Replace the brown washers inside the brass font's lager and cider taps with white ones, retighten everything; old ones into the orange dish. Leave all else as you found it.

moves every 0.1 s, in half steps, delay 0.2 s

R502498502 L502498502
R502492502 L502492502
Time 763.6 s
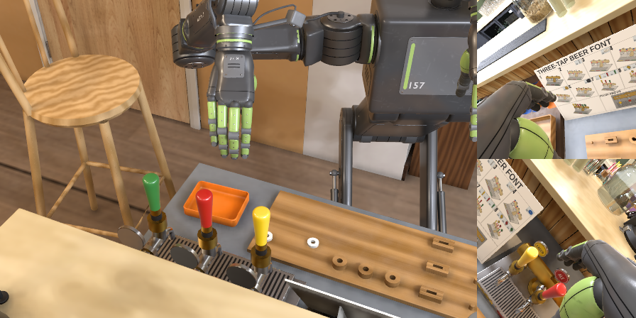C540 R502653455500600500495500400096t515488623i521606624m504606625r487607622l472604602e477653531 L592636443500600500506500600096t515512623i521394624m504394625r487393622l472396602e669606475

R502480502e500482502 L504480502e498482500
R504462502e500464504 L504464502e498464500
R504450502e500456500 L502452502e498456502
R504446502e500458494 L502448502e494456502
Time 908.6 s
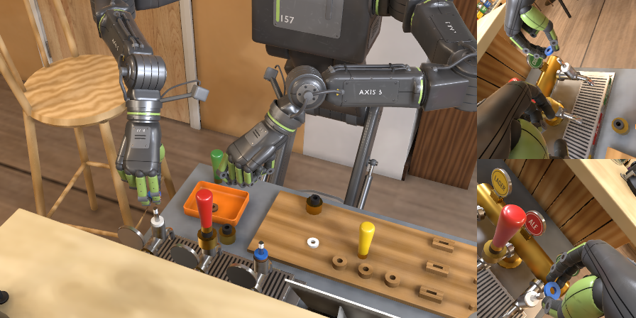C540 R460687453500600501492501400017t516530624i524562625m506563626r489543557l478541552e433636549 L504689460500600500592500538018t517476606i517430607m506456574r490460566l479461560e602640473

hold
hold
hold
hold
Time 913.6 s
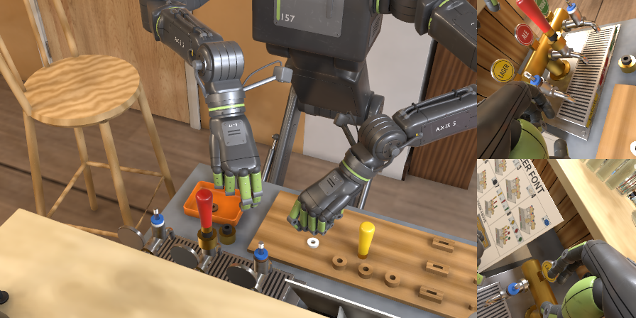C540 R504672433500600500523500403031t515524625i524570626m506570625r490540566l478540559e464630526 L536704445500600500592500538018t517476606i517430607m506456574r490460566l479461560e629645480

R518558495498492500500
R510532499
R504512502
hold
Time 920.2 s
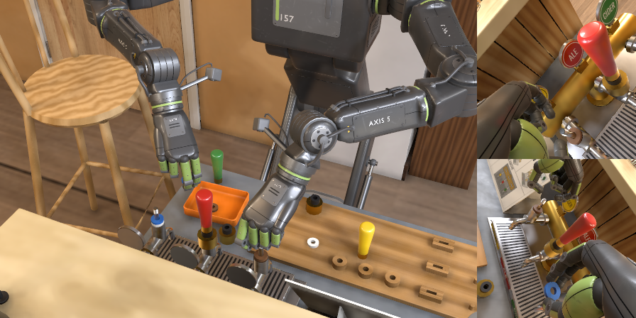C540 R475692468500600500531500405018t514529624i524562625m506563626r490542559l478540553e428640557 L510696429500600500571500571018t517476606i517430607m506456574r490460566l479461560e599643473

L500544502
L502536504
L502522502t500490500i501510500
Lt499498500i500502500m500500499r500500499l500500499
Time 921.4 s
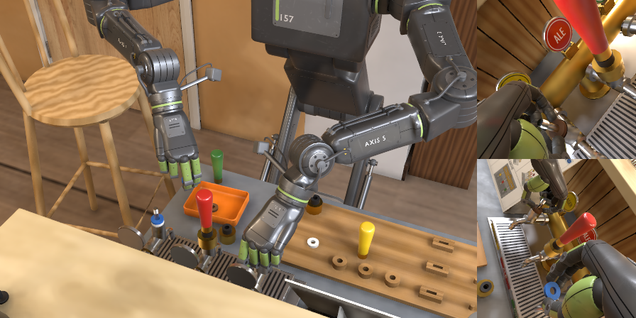C540 R475692468500600500531500405018t515529624i524562625m506562625r490541560l479540554e428640557 L510708429500600500571500571010t517471606i518436608m506457572r491460563l479461557e598649474

L502492504t500498499i501505498m500500497r499499497l500499498
L502480504m500500497
L502468504t500497499i501506498m500500497l500499498
L502460502m500499498r500499499e496476496
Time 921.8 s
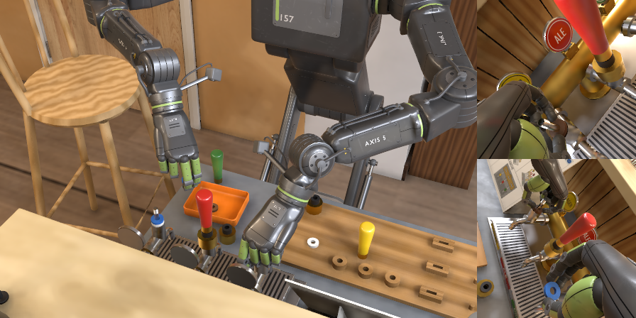C540 R475692468500600500531500405018t515529624i524562625m506562625r490541560l479540554e428640557 L510708429500600500571500571009t518471606i518437608m506456568r490460560l479460554e598649474

L502454502
L502450502r500499499
L507458516500504500500
L518472541500512500500
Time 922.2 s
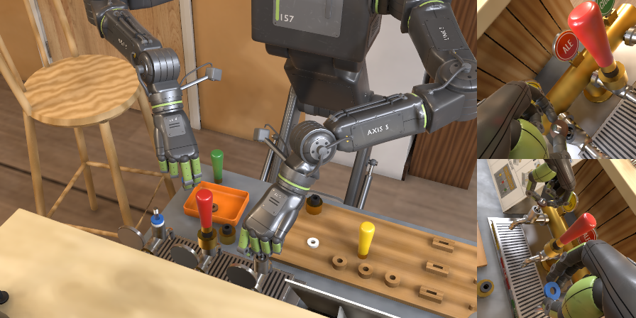C540 R475692468500600500531500405018t515529624i524562625m506562625r490541560l479540554e428640557 L510700429500600500571500571009t518471607i518437608m506456565r490459558l478459553e599645473

L525490567500520500500
L522506587500526500500
L505522594502530500500e526512505
L482538589502530500500e498518502
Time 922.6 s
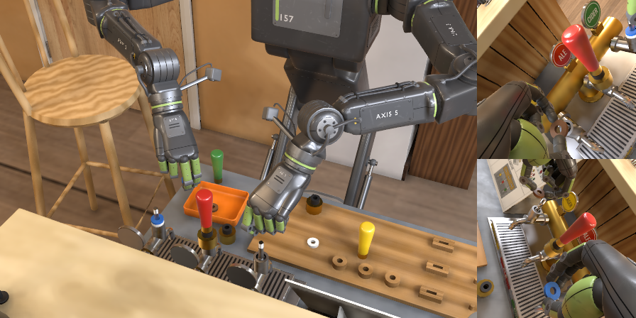C540 R475692468500600500531500405018t515529624i524562625m506562625r490541560l479540554e428640557 L512694435500600500575500566009t518471607i518437608m506456565r490458557l479459552e606642473

L464548584500528500500e476522499
L458552582500528498500
L458548582500530500500
L460548582500528500500
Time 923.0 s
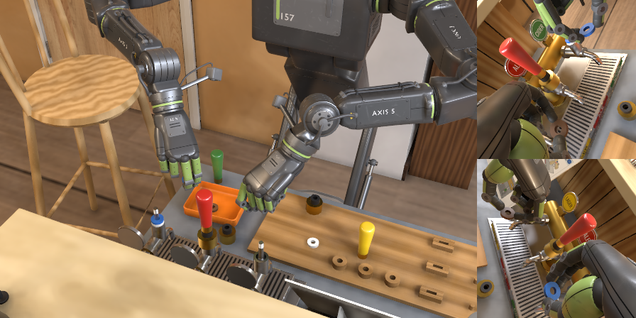C540 R475692468500600500531500405018t515529624i524562625m506562625r490541560l479540554e428640557 L510702457500600500589500546009t518471607i518437608m506456565r490458557l479459552e607646474

L460548582502528500500
L458548580500528500500
L458550580500528502500e450530507
L460550580500528502500e447528509
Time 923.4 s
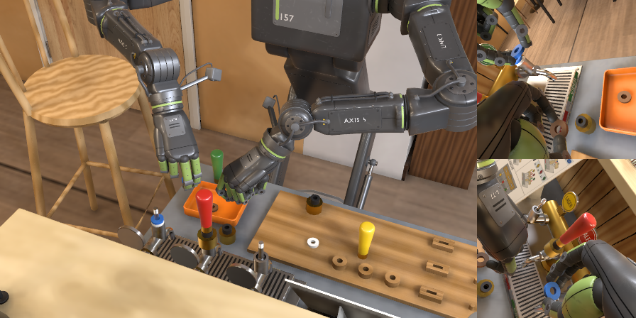C540 R475692468500600500531500405018t515529624i524562625m506562625r490541560l479540554e428640557 L500713474501600500597499526009t518471607i518437608m506456565r490458557l479459552e598653474

L462546576500526500500
L466540570500524500500
L473532555500520502500
L482522537500512502500
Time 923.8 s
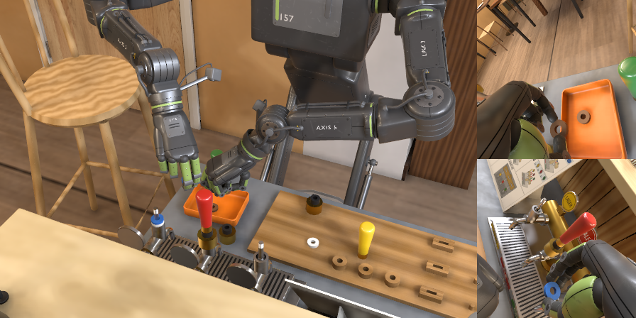C540 R475692468500600500531500405018t515529624i524562625m506562625r490541560l479540554e428640557 L490724491501600500600499505009t518471607i518437608m506456565r490458557l479459552e587659476

L493510520500506500500
L500502508
L502498502
hold
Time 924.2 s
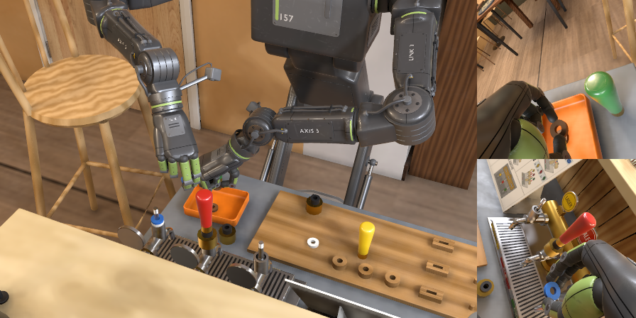C540 R474692469500600500531500405018t515529624i524562625m506562625r490541560l479540554e428640557 L485730500500600500600500494009t518471607i518437608m506456565r490458557l479459552e581663478

hold
hold
hold
L504498500
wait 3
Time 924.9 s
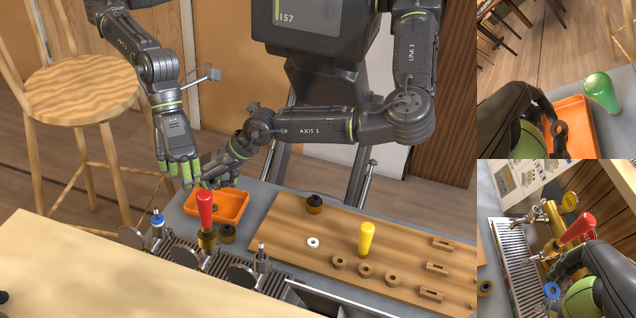C540 R475692469500600500531500405018t515529624i524562625m506562625r490541560l479540554e428640557 L486730500500600500600500494009t518471607i518437608m506456565r490458557l479459552e581663478

L502510500
L500524500
L500534500
L500536500
L502534502
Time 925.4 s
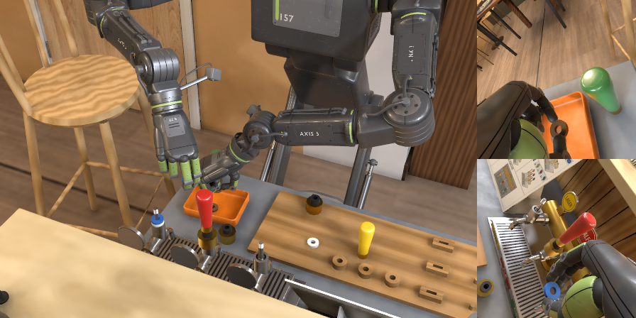C540 R475692469500600500531500405018t515529624i524562625m506562625r490541560l479540554e428640557 L486733500501600500600499494009t518471607i518437608m506456565r490458557l479459552e581665479

Rt499506499m500497499 L502524502t499497498i500504498
L504512500t500499499i500501499
L502502500t500501500i500499500
Lt500504501i500497500
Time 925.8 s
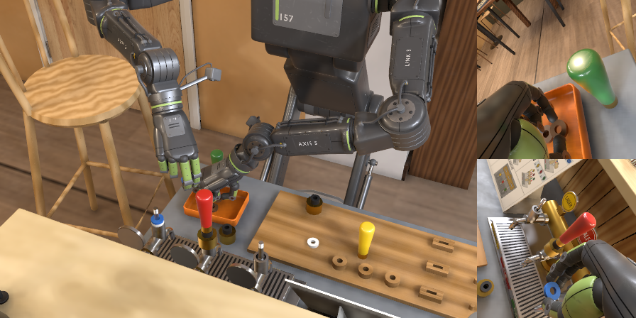C540 R475692469500600500531500405018t515529624i524562625m506562626r490541560l479540554e428640557 L485740500501600500600499494009t518471607i518437608m506456565r490458557l479459552e580669481

L502496502t500506500i500495500
L502484502t500503500i500495500m500501502r500500502l500500502
L504466500i499497499m500501505r500502503l500500503e502478490
L510448495500498500500t499499500m500500506r500501506l500501503e511468485
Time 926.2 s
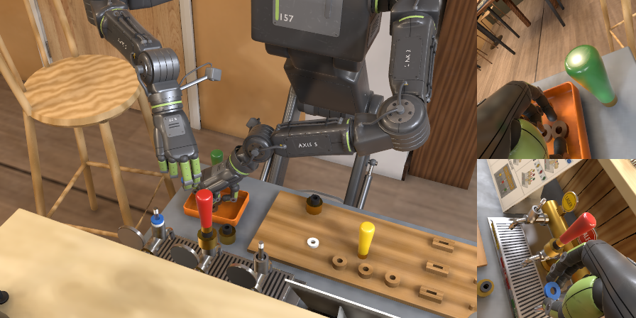C540 R475692469500600500531500405018t514529624i524562625m506563626r490541560l479540554e428640557 L485741500500600500600500494015t518474607i518434608m506456565r490458557l479459552e580669481

L523442487500492500500t499501500i499499500m500500506l500500503e527470483
L548458470500482500500m500500504r500500504l500500502e553480485
L572480454500474500500i500499500m500500503l500500502e577492488
L583494446500470500500r500500502e588498494
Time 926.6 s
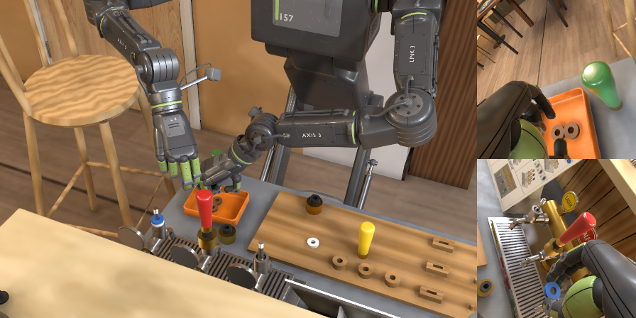C540 R474692469500600500531500405018t514529624i524562625m506563626r490541560l479540554e428640557 L487731498500600500600500497017t517475607i517431608m506456571r490460563l478460556e583664478

L585498446500470500500e588498500
L585496446500468500500l501500501
L585498446500468500500
L583496444500468500500l500501501
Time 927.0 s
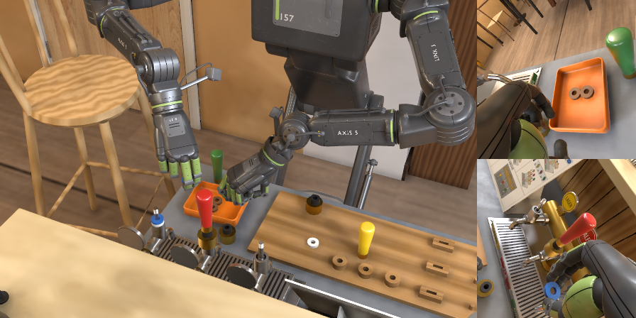C540 R475691468500600500531500405018t514529624i524562625m506563626r490541560l479540554e428640557 L504729487500600500598500518018t517476607i517430608m506456574r490460566l478460558e601663477

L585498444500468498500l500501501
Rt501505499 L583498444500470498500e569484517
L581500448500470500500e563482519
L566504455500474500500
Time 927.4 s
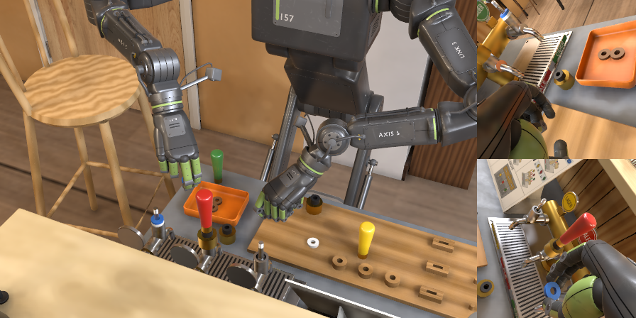C540 R475692468500600500531500405018t514529624i524562625m506563626r490541560l479540554e428640557 L523728475500600500591500542018t517476607i517430608m506456574r490460566l478460559e620662481

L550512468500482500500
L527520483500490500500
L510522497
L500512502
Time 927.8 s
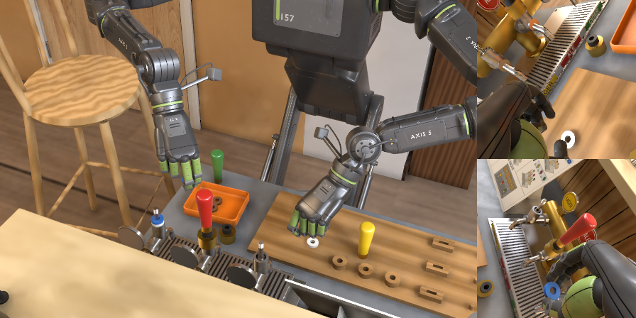C540 R475692468500600500531500405018t515529624i524562625m506563626r490541560l479540554e428640557 L538730465500600500581500558018t517476607i517430608m506456574r490460566l478461559e631659485

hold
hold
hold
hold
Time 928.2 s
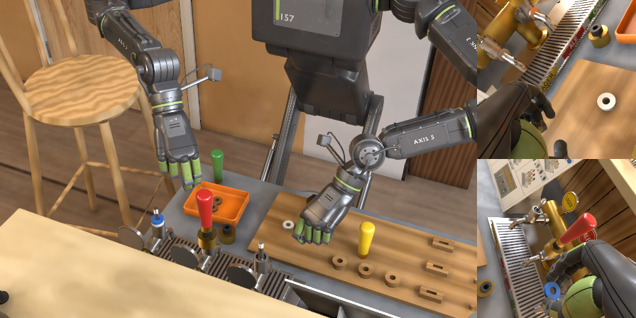C540 R475692468500600500531500405018t515529624i524562625m506563626r490541560l479540554e428640557 L539733464500600500580500560018t517476607i517430608m506456574r490460566l478461559e632661486

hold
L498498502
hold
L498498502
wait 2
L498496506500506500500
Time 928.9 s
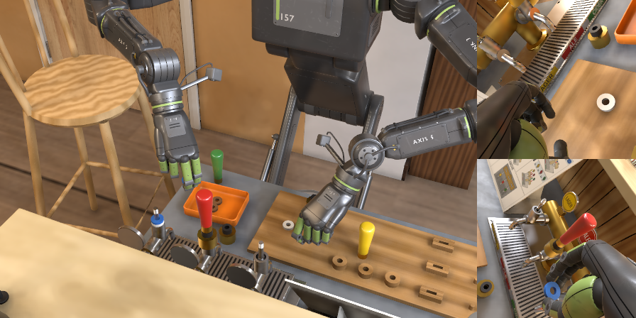C540 R475692468500600500531500405018t515529624i524562625m506563626r490541560l479540554e428640557 L539733464500600500580500560018t517476607i517430608m506456574r490460566l478461559e632661486

L494494510500512500500
L485492515498522500500
L479490523498532500500
L479490525500536500500
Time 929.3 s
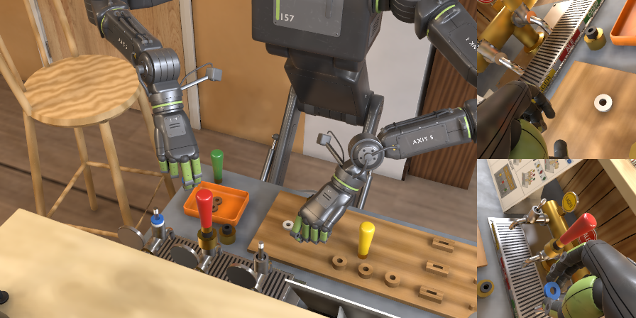C540 R475692468500600500531500405018t515529624i524562625m506563626r490541560l479540554e428640557 L538733465500600501583500556018t517476607i517430608m506456574r490460566l478461559e631660485

L479488525500536500500
L477488527500536500500
L477490527500536500500e471474481
L477490525500536500500e469474480
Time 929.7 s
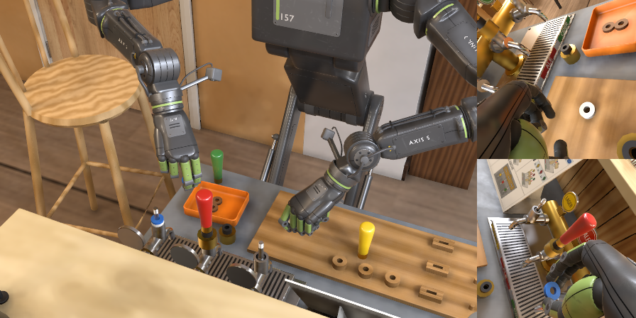C540 R475692468500600500531500405018t515529624i524562625m506563626r490541560l479540554e428640557 L533731470500600500594500533018t517476607i517430608m506456574r490460566l478461559e628657483

L477490525500536500500
L481496523500532500500
L487504517500524500500
L493516512500514500500
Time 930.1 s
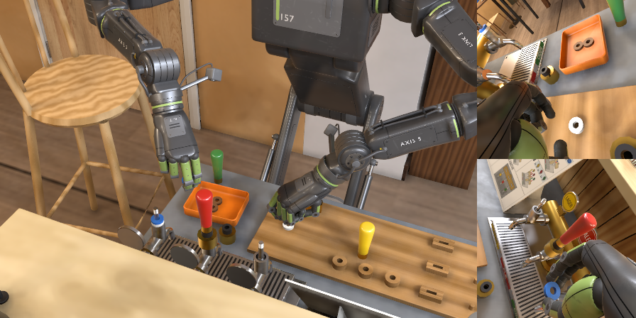C540 R475692468500600500531500405018t515529624i524562625m506563626r490541560l479540554e428640557 L528729475500600500600500506018t517476607i517430608m506456574r490460566l478461559e622652479

L498524506
L500516504
hold
hold
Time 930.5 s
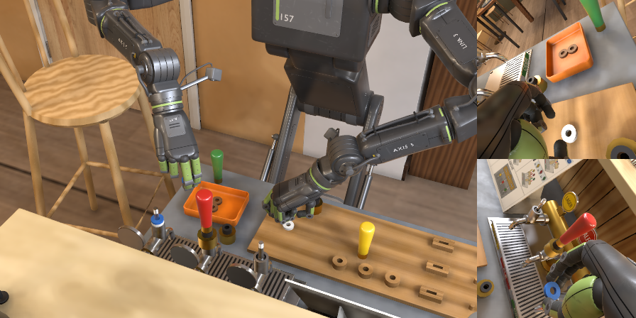C540 R475692468500600500531500405018t515529624i524562625m506563626r490541560l479540554e428640557 L526732477500600500600500494018t517476607i517430608m506456574r490460566l478461559e618654478

L502508502
L502518502
L502524502
L500524500
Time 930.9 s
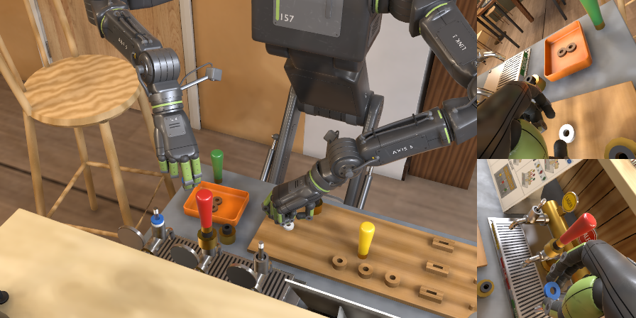C540 R475692468500600500531500405018t515529624i524562625m506563626r490541560l479540554e428640557 L526734478500600500600500494018t517476607i517430608m506456574r490460566l478461559e618654478

L500520500
L500516502t501494499i501506500
Lt500495500i500501500
L502502502500500500500t500496499i500503499m500500498r500500498l501500499
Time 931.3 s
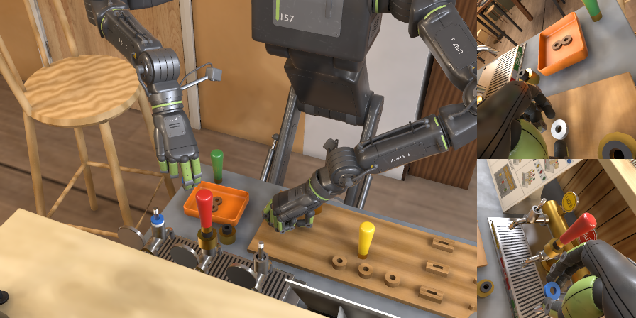C540 R475692468500600500531500405018t515529624i524562625m506563626r490541560l479540554e428640557 L526739477500600500600500494018t517476607i517430608m506456574r490460566l478461559e617657478

Lt500498499i500503499m500500497r500500497l501500497
Lm500500497
Lm500500497r500500497l500500497
Lt500498500i500502500m500500497r500500497
